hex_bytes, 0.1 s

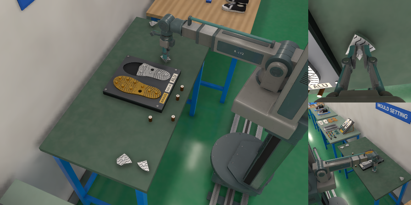R 62 1123 1221, 0 100 0, 53 0 85, 13. Base. Camera 2009, 0 79 61, 100 1 0

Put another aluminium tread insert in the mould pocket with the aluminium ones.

8057FD74D7FF8007F1FF5800800800
